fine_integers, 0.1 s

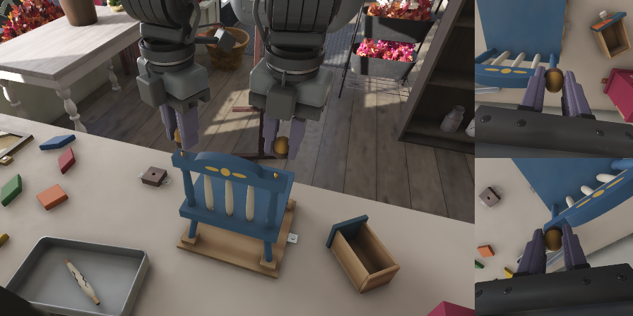R 502 -70 288, 0 0 -100, 41 91 0, 26. L 481 87 292, -1 -1 -100, 8 100 -1, 26. Base. Camera 830 139 587, -69 -25 -68, -33 94 -1
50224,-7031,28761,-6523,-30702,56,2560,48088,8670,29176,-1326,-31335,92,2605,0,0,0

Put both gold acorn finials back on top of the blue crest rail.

50718,-7050,28210,-6548,-30717,27,1,50142,8662,28651,-417,-31446,49,117,4,9,1
